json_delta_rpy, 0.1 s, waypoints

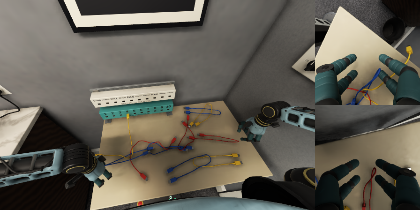R 326 -526 853, 0 -1 -100, -97 22 0, 30, tips 18 -23 131, 19 23 131, -19 23 131, -19 -23 131. L 270 212 848, 0 0 -100, 82 57 0, 42, tips 19 29 131, 19 -29 131, -19 -29 131, -19 29 131. Base. Camera 128 -14 1450, 63 -11 -77, -17 -99 0

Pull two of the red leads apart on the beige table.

{"right": {"position": {"x": -0.1, "y": -0.7, "z": -0.3}, "rotation": {"roll": -0.1, "pitch": -0.1, "yaw": 0.6}, "thumb": {"thumb_x": 0.0, "thumb_y": -0.3, "thumb_z": 0.0}, "index": {"index_x": 0.0, "index_y": 0.5, "index_z": -0.1}, "middle": {"middle_x": 0.0, "middle_y": 0.4, "middle_z": -0.1}, "ring": {"ring_x": 0.0, "ring_y": -0.6, "ring_z": -0.2}}, "left": {"position": {"x": 0.0, "y": -0.1, "z": 0.0}, "rotation": {"roll": 0.5, "pitch": -0.2, "yaw": -0.7}, "thumb": {"thumb_x": 0.0, "thumb_y": 0.1, "thumb_z": 0.0}, "index": {"index_x": 0.0, "index_y": -0.1, "index_z": -0.1}, "middle": {"middle_x": 0.0, "middle_y": -0.1, "middle_z": -0.1}, "ring": {"ring_x": 0.0, "ring_y": 0.2, "ring_z": 0.0}}, "base": {"forward": 0.0, "left": 0.5, "turn_left": 0.0}}
